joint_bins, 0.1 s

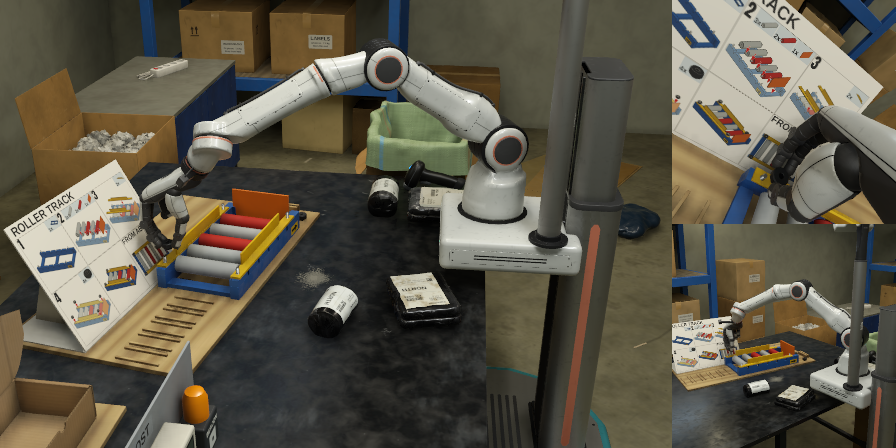R joints -20 48 68 -46 44 46, 826 218 124, -2 -1 -100, 97 -26 -1, 21, tips 21 46 176, 34 88 177, 9 89 178, -14 61 79, -31 60 72. Torso joints 521. Base. Camera 206 1901 977, 12 -90 -42, -99 -13 0

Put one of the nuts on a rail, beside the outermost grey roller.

128 130 126 127 128 129 12 128 127 129 128 128 128 128 128 128 128 128 128 128 128 128 128 128 128 128
